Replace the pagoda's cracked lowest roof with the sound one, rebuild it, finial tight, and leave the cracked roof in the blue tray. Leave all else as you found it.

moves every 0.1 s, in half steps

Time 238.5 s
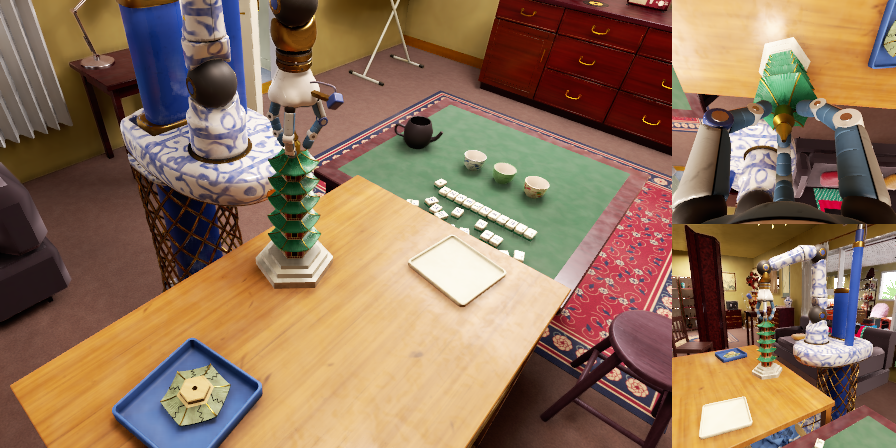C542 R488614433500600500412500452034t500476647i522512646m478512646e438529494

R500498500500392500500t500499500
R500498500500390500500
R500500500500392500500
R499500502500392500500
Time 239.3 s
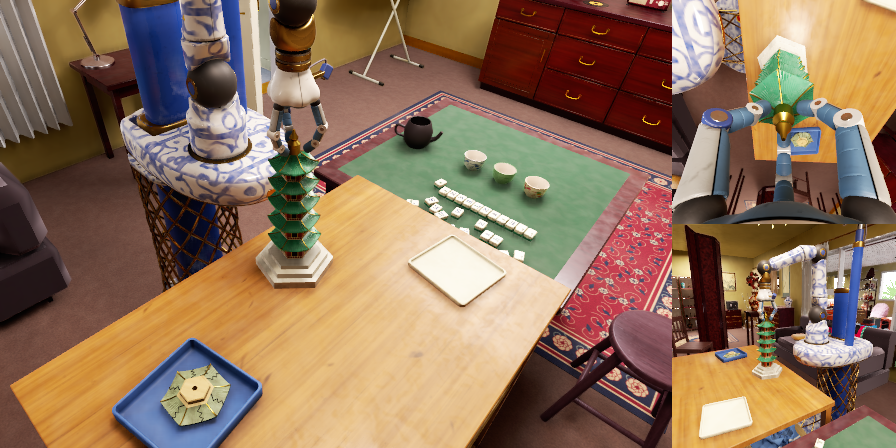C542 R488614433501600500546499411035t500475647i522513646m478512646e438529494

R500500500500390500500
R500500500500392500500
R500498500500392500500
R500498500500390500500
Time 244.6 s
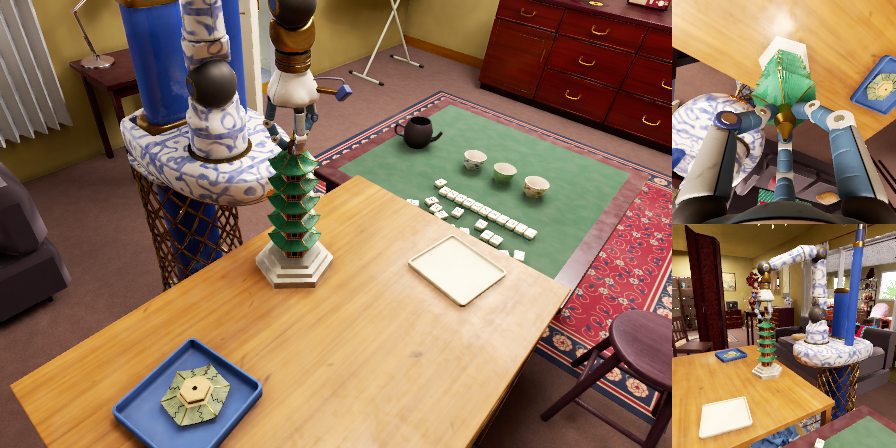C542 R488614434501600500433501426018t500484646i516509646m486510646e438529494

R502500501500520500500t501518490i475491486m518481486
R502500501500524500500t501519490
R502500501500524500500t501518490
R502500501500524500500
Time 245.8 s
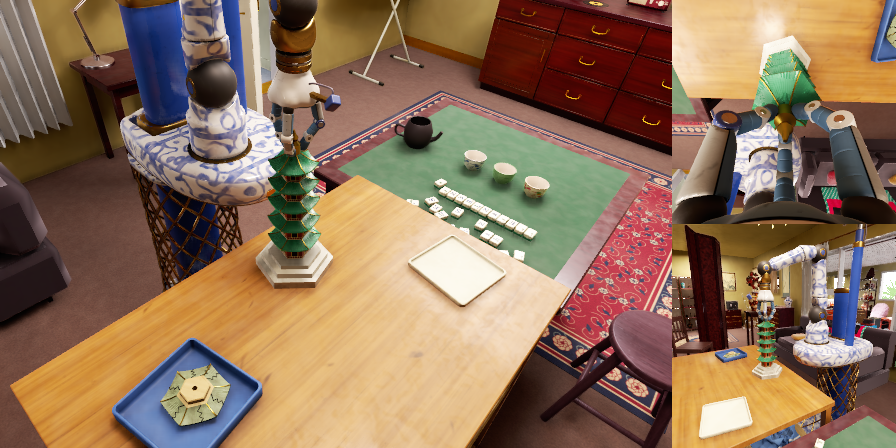C542 R488614434500600500405500469018t500484646i516509646m486510645e438529494

R502502501500524500500
R502502501500526500500
R502502501500526500500
R502502501500526500500
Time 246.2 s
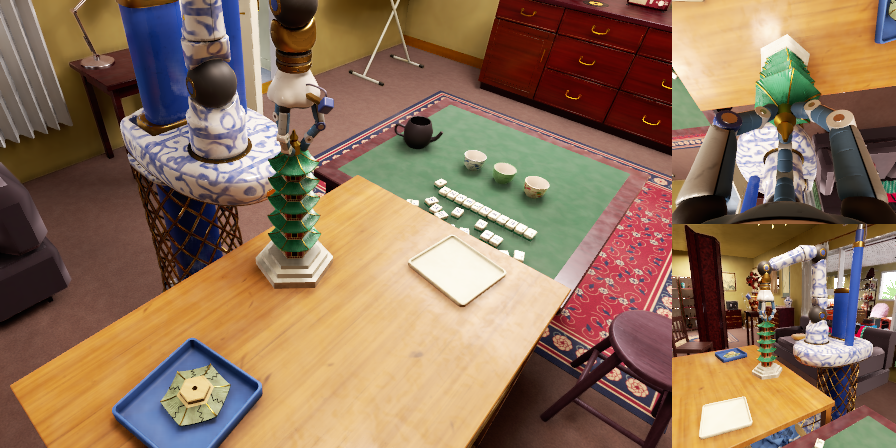C542 R488614434500600500401500486018t500484646i517508646m487509645e438529494

R503504499500524500500
R501502498500518500500
R498502499500512500500t501516491m520491487
R498502499500510500500
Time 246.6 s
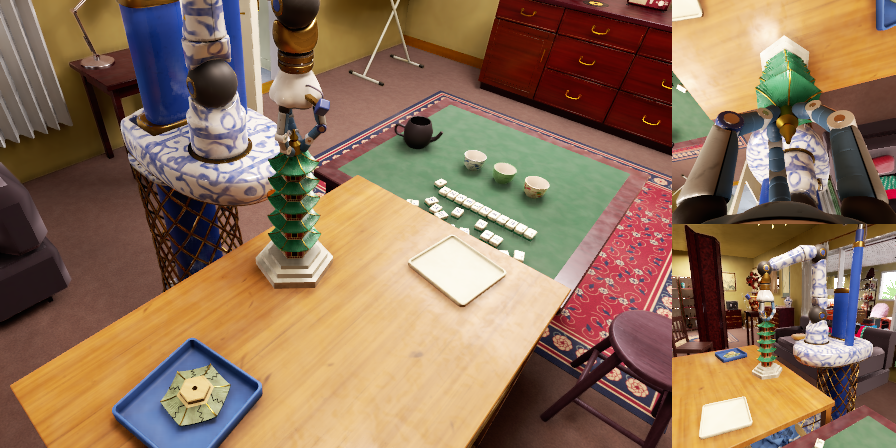C542 R489615434500600499400500497015t500487645i516510646m487493641e438529494

R496502501502510501500t501515491m518504493
R494502500503510499500t501515492i474489485m517507495
R494502500503510499500t501514492m518508495
R494502500500516500500t501514492i474488484m518508494
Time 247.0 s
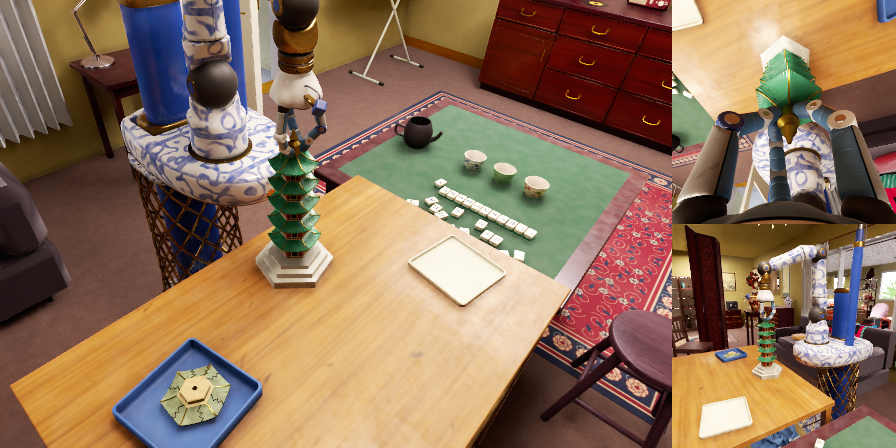C542 R489615434501600500400501504014t500488645i517510646m487495642e438529494

R494502498502522501500t501513492i474487484m519508493
R494502498502524501500t501513492m520509493
R494502498502524501500
R494502498500524500500t501512493m520509493
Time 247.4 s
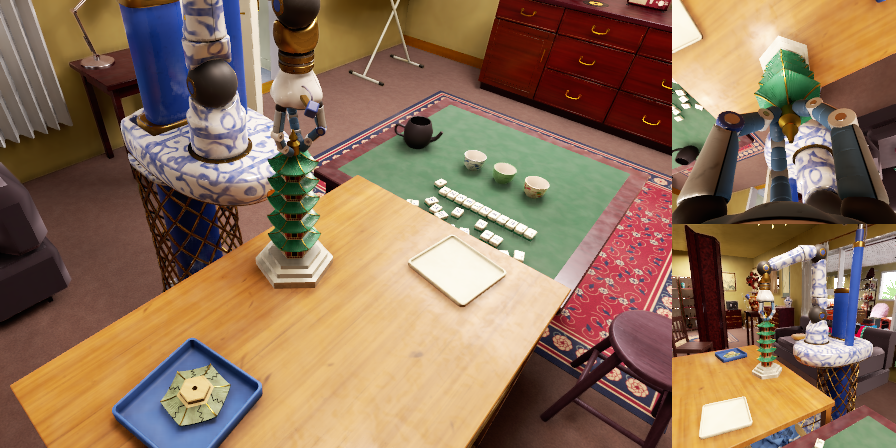C542 R489615434500600500402501520014t500489644i520508646m488498642e439529494

R494502498500526500500
R494502498500526500500t501511494i471488483m520509493
R494502500502524501500
R492502499502524501500t501510495m521509492
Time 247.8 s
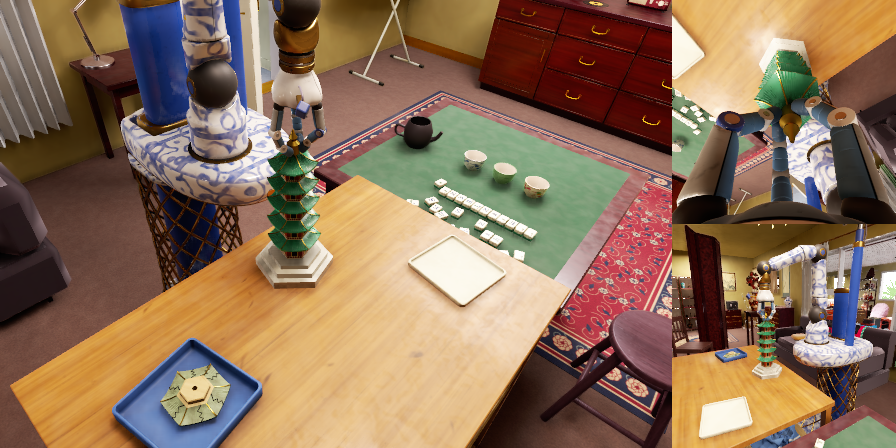C542 R489614434500600500407500537014t500489644i520506646m487501643e439529494

R492504499500524500500
R494504498500526500500t501509496i470491483m523507491
R494502498502524501500t501508496
R492502498502524501500t501508496m523504490
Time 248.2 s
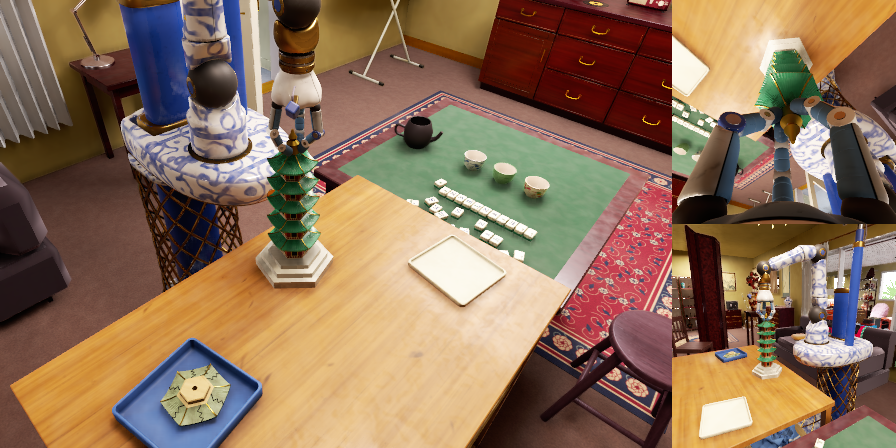C542 R489614433501600500415500553013t500490644i520505646m487504644e439529494

R492504499500522500500t501507496i469493483
R492502499500514500500t501507496i469494483m523502489
R494502500500506500500t502507496i468496483m523501489
Rt502506496
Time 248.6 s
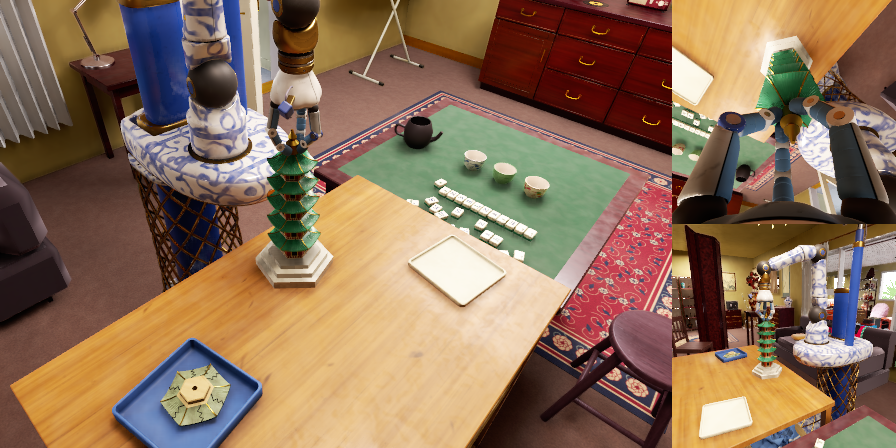C542 R489615433501600500420501560014t500490644i520504645m487505644e439529494

Rt502506497i467497483m523500489
R498500499500500500500t502506497i467498482
Rt502506497
R497500501t502506497i466498482m523499489
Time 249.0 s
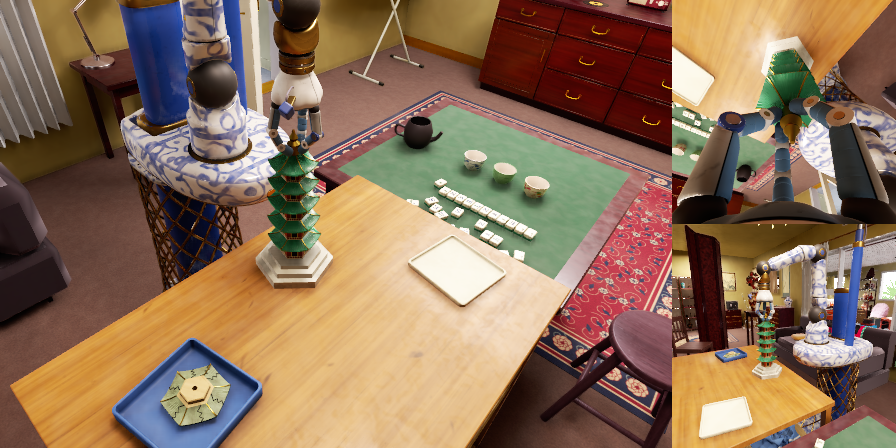C542 R490615433501600500420501560014t500490644i520504646m487505644e439529494

Rt502505497
Rt502505497i467499482
Rt501503498i476497489m515496493
R491500503499496502500t500501500i494500499m504500499
R489502503499490502500t500499500i500501500m500501500
R489502501500476500500i501502500m500503500
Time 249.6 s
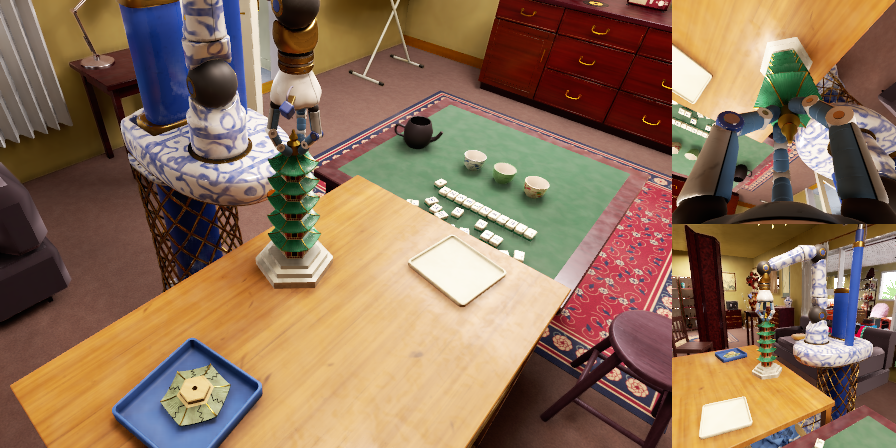C542 R489615433501600500418501557018t500486646i521503646m484504645e439529494

R492502499500456500500t500499499i502503500m499503500
R494500500500424500500t500500499i502503500m500503500
R496498501499398502500t500493499i505505500m496506500
R496498501499386502500t500490500i502506500m495508500
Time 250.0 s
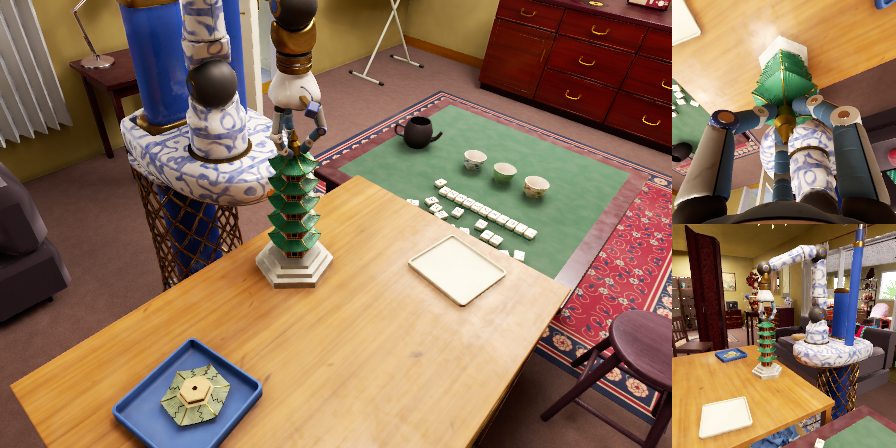C542 R488615433500600500400500503027t500481645i523508646m481508645e438529494

R497498501500384500500t500490501i500505501m495508501
R497498501500386500500t500494501m498503501
R497498501500394500500t500502501i497501501m502499501
R497500501500420500500i495499500
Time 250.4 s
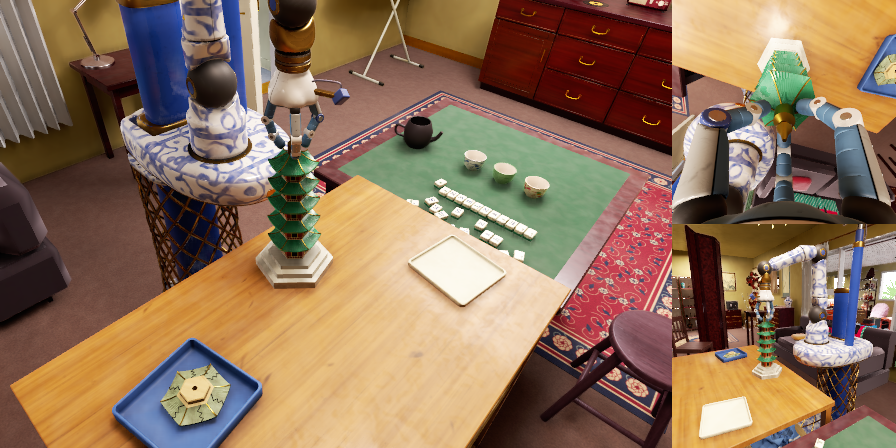C542 R488614434501600500427500432034t500475646i522512647m479512646e438529494

R500500500500448500500i495499500m504498500
R500500500500474500500t500504500i495498500m504498500
R500500500502488501500t500505500i496498500m504498500
Ri496497500m504498500
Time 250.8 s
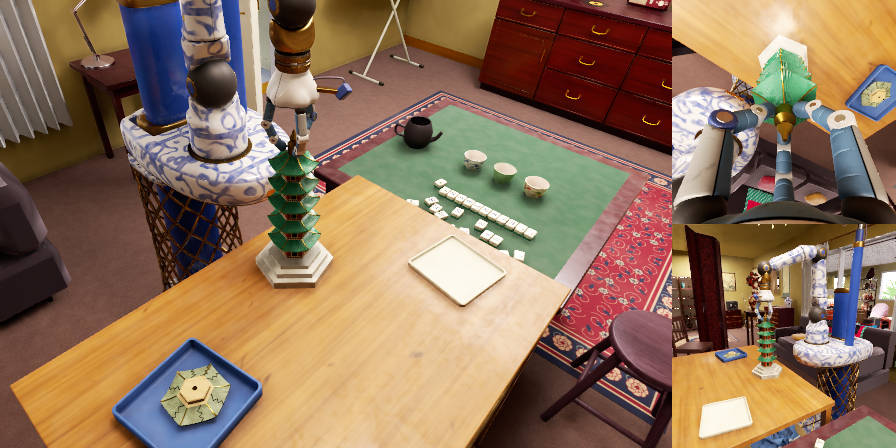C542 R487614434500600500440500420024t500481646i517510647m483510646e438529494

R500500500500500500500t500505500i499500500m504498500
Rt500499500m504498500
Rt500501499i496498498m502499499
Rt500505498i491494496m505496497
Rt500506498m506496496
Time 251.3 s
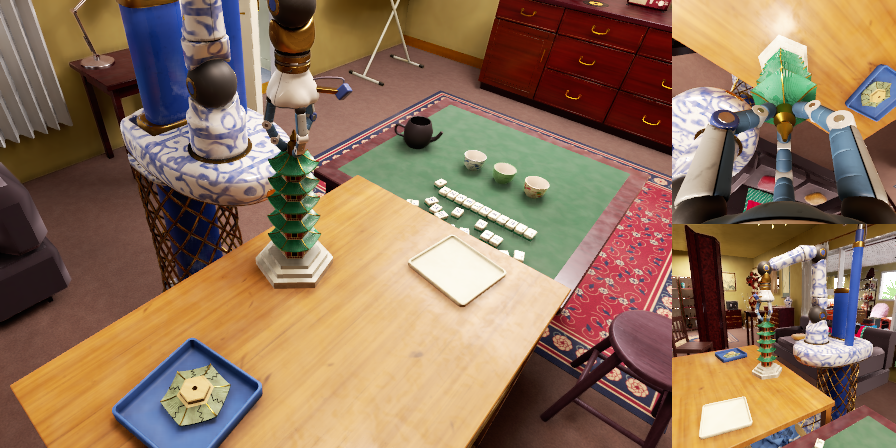C542 R487614433500600500440500420020t500482646i516509647m485509646e438529494

hold
R500500500i491495496m507496496
Rt500505498
Rm507497497
hold
Rt500506498
R500500500500506500500t500510496i486492493m512494494
R500502500500516500500t500513494i482490490m516491491
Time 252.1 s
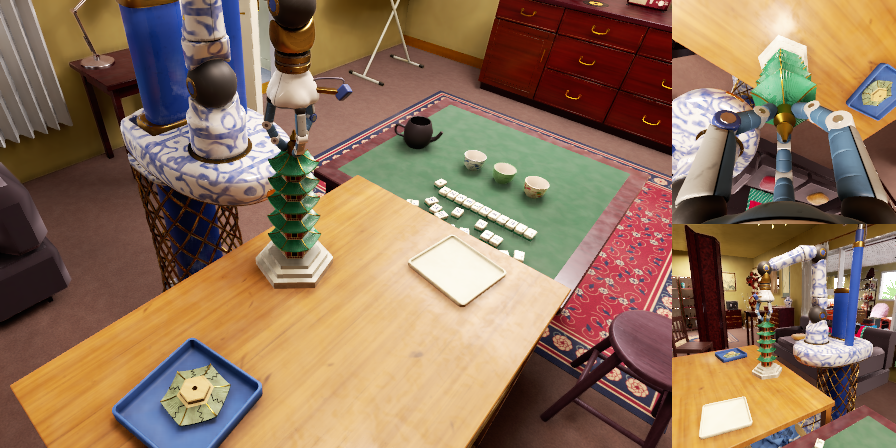C542 R488615434501600500438500422019t500483646i516509647m485509646e438529494

R500502500500524500500
R500502500500524500500t500513493i481490489
R500502500500524500500t500515492i478489487m518489489
R500502500500524500500t500516491i475488485m519487487
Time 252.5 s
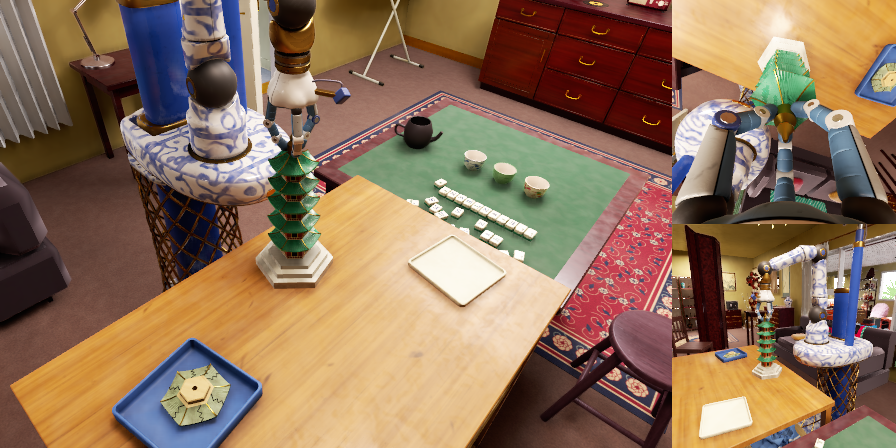C542 R487615434501600500425500434018t500484646i517508647m488510645e438529494

R501502498500526500500t500517491i473488484m520486487
R503502499500526500500i473490484m518486487
R503502499500526500500i472491484m517485487
R501504498502524501500
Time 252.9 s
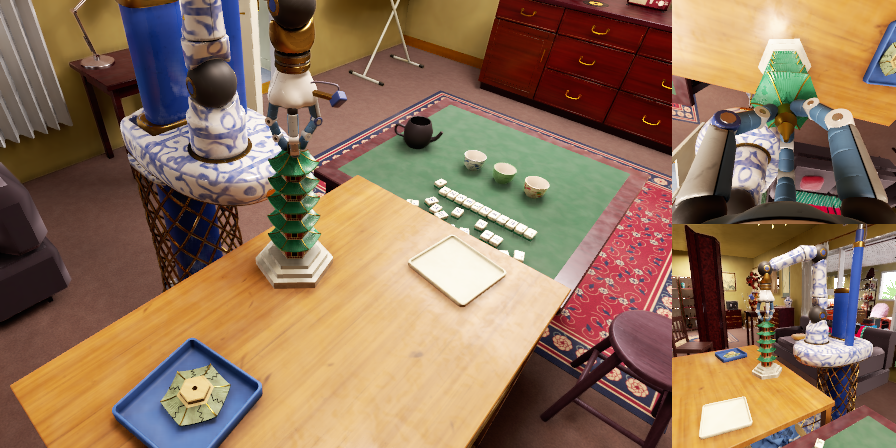C542 R488615434501600500415501448018t500484646i518506647m489511645e438529495

R501504498502520501500i471492484m516483488
R501502498500514500500
R500502500500510500500i471494484m515481487
R500502500500510500500
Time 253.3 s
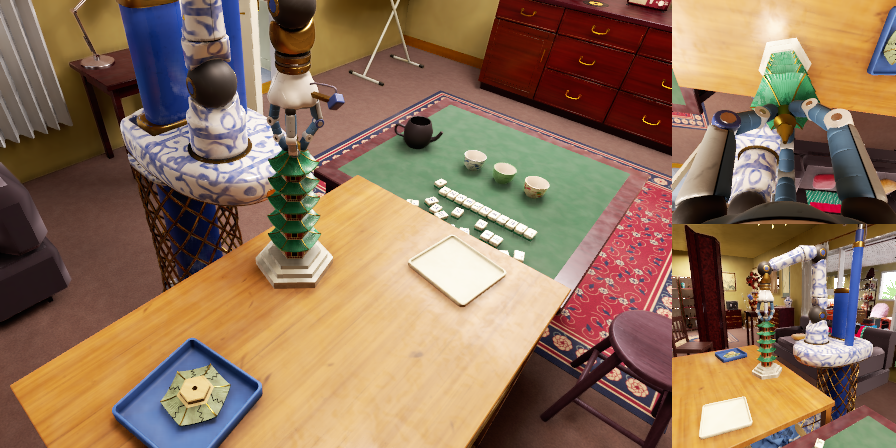C542 R488615434501600500410501456018t500484646i517505646m488512645e438529494

R500502500500510500500i471496484m516479486
R499502502500508500500
R499504502502512501500i471497485m515478487
R499504502502520501500
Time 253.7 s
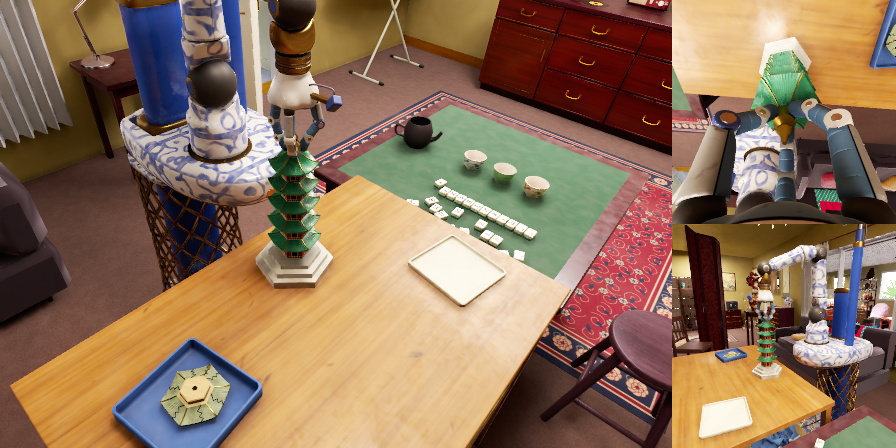C542 R488615433501600500407501463017t500484646i516505646m488512645e438529494

R499504502500520500500i471499485m515477487
R499502502500514500500
R499502504500510500500i470501485m514476486
R499504504502510501500
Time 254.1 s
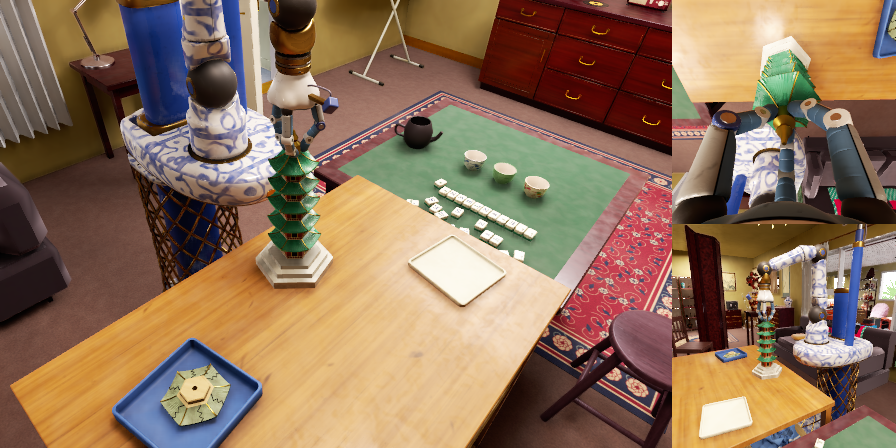C542 R488615433501600500404501472017t500484646i516504646m488512646e438529494

R499504504500510500500t501517491i470503485m513475486
R499504504500510500500
R499500502500496500500t501517491m513473486
hold
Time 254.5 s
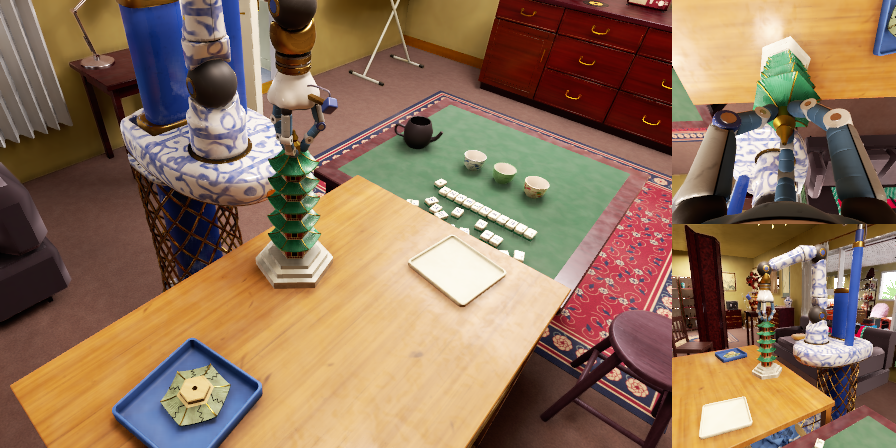C542 R488615433501600500404501472017t500484646i516504645m487512646e438529494

R499500502
R499500502
hold
R499500502500500500500t500509496i484502494m508486494
R499500502500494500500t500501500i500499500m501500500
R499500502500490500500t500499500i501501500m499500500
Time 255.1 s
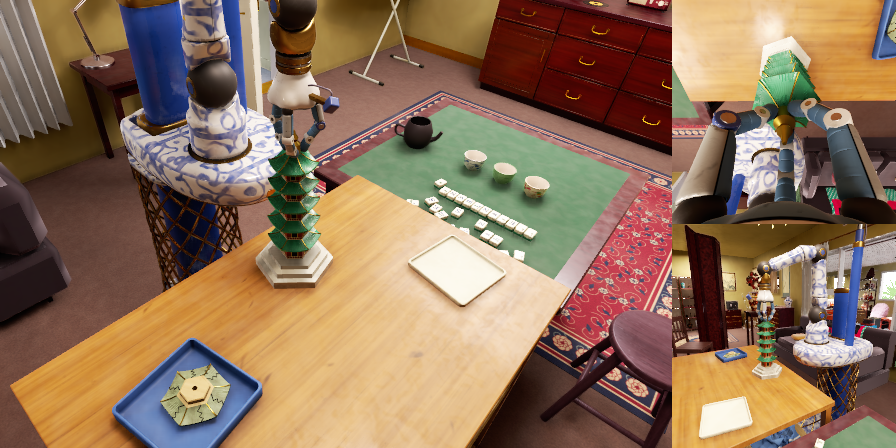C542 R488615433501600500405501469019t500483646i517504646m487513646e438529494

R499500502500492500500t500498500i501501500m498500500
R500500500500496500500i501502500m498500500
R500498500t500497500m498501500
R500490500t500491500i507508500m492503500
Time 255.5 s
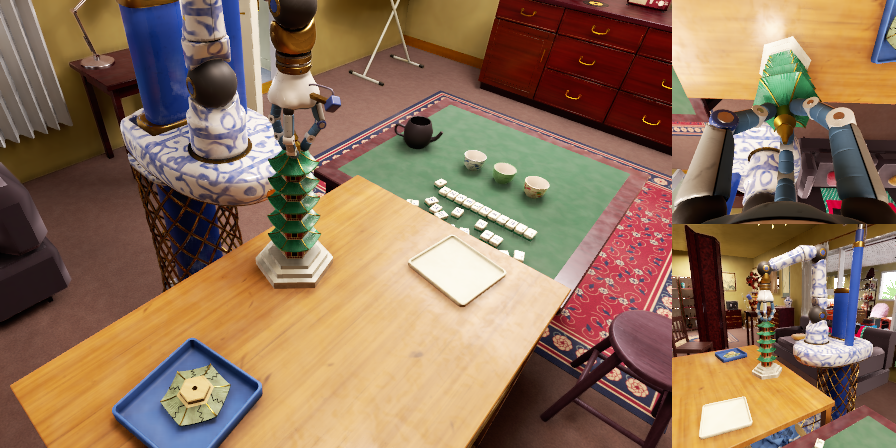C542 R488615433501600500406501466024t500480646i519505646m484513646e438529494

R500480500t500489500i509510500m490503500
R500464500i507508500m491502500
R500448500
R500432500i500502500m497500500
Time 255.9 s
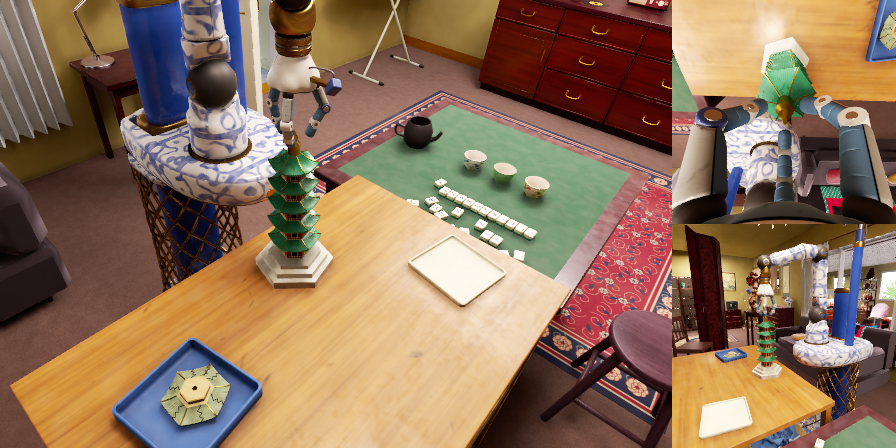C542 R488606434501600500406501466044t500470646i527514646m475516646e437529496

R500420500
R501416498
R501420498
R500436500
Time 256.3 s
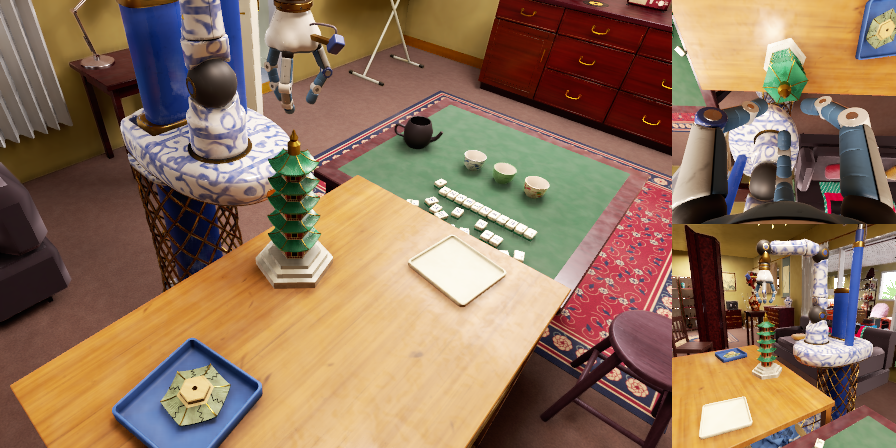C542 R488589433501600499406501466044t500470646i526515646m474516646e436529497

R500456500
R500474500
hold
hold
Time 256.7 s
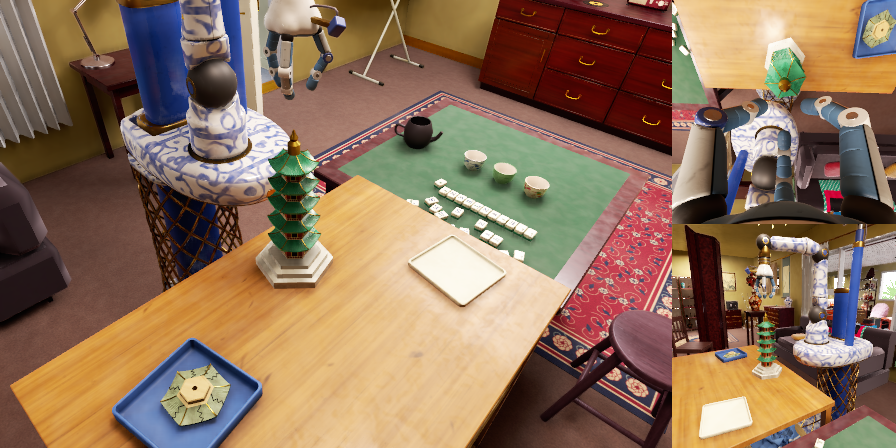C542 R488585434501600500406501466044t500470646i526515646m474516646e436529497

R500500500
hold
hold
hold
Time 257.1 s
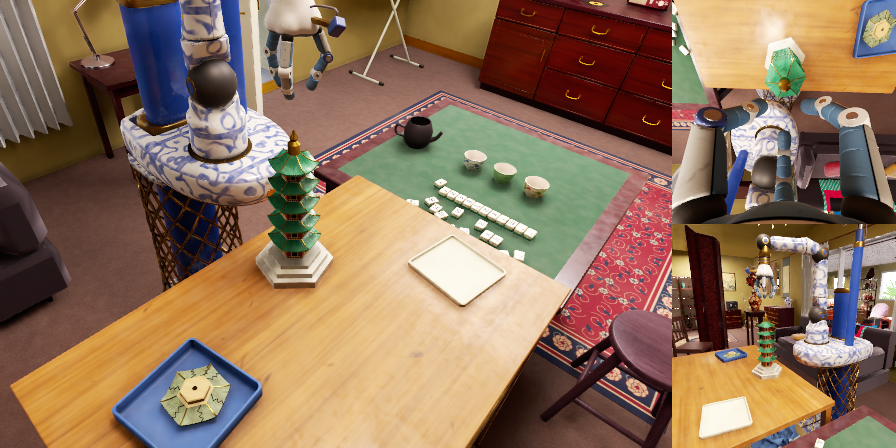C542 R488585434501600500406501466044t500470646i526515646m474516646e436529497

hold
hold
hold
hold
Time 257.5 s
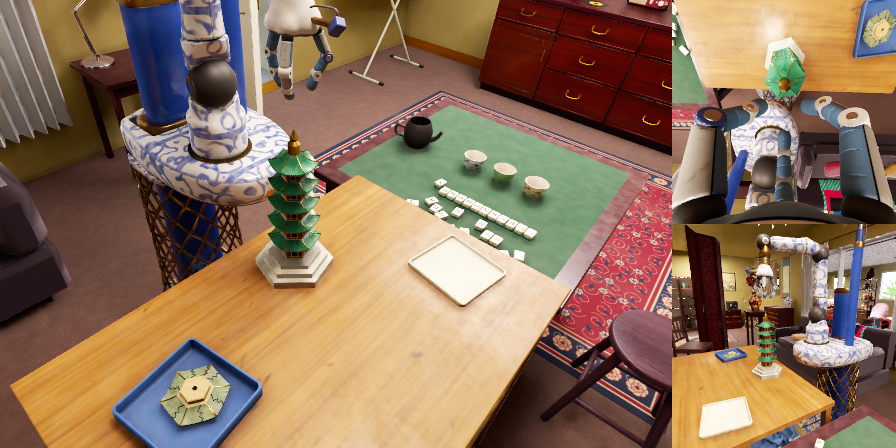C542 R488585434501600500406501466044t500470646i526515646m474516646e436529497

done
